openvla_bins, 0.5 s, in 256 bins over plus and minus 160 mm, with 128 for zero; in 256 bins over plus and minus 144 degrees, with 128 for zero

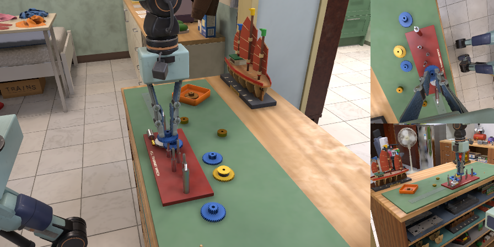R -42 7 694, 2 86 51, -96 15 -22, 16. Base. Camera 465, -2 -86 -51

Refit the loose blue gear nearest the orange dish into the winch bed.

128 136 133 128 128 128 16 128 128 128
